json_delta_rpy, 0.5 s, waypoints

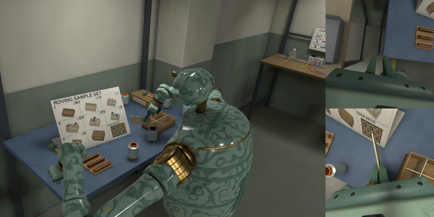R 488 -382 131, 42 15 -89, 33 -94 0, 2. L 490 298 168, 47 -17 -87, -34 -94 0, 18. Base. Camera -183 949 937, 35 -83 -44, -90 -43 9

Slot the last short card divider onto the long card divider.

{"right": {"position": {"x": -49.1, "y": -201.3, "z": -11.5}, "rotation": {"roll": -0.9, "pitch": 2.3, "yaw": -33.2}, "grip": 0.00}, "left": {"rotation": {"roll": 0.1, "pitch": 0.0, "yaw": 0.0}}, "base": {"forward": 0.0, "left": 0.1, "turn_left": 0.0}}
